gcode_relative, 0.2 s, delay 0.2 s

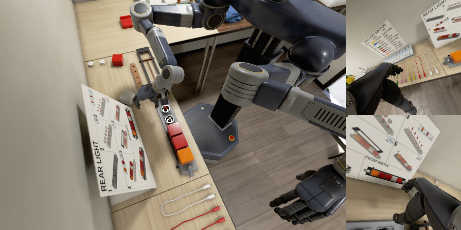R 495 -135 89, 0 0 -100, 78 -63 0, 69, tips 15 4 124, 24 89 126, 7 89 125, -10 40 66, -21 39 59. L 401 438 299, 0 0 -100, -100 0 0, 96, tips 15 12 123, 21 -106 124, 4 -106 125, -13 -107 122, -28 -104 102. Base. Camera 693 272 792, -33 -36 -87, -79 61 4

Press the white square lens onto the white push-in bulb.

T1 G91 G1 X11.4 Y-43.7 Z-1.4 A0.2 B0.1 C-6.6 S69.2
